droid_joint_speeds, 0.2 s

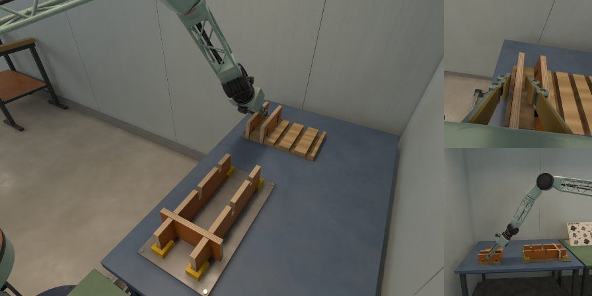R joints 24 72 77 -59 -19 40, 1093 -381 85, 69 -1 -73, -1 -100 0, 43. Torso joints 325. Base. Camera 86 -778 743, 67 40 -63, 50 -86 -1

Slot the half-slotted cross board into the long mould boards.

[0.00, 0.04, -0.03, 0.02, 0.00, -0.02, 0.76, 0.000, 0.000, 0.000, 0.00]
